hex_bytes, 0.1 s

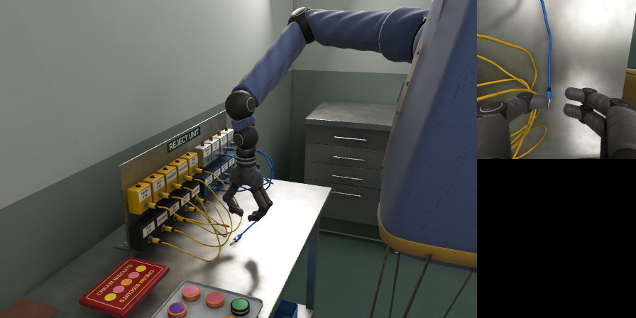R 15 613 1134, 0 100 -2, 87 -1 -50, 24, tips 0 -24 158, 15 23 160, -15 23 160. Base. Camera 689, -1 35 94, 100 2 0

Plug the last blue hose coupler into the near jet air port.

7E97C2864800800800D70800800800800800800800800800800800800
